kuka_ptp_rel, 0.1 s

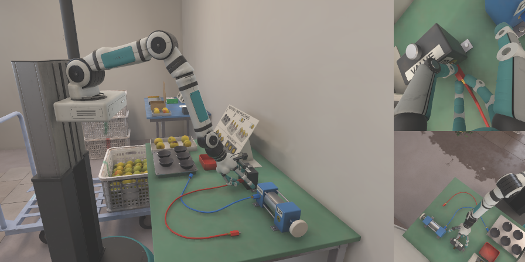R joints 14 66 93 133 19 26, 710 -97 864, 58 10 -81, -80 -13 -59, 19, tips 0 -18 144, 90 -29 145, 10 14 143, -11 14 144, -89 -29 145. Torso joints 861. Base. Camera 473 -1021 1401, 5 95 -31, 100 -5 0

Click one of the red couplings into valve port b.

PTP_REL {A1 0.21, A2 0.40, A3 0.89, A4 3.91, A5 3.19, A6 -4.21}
GRIP(0.0)
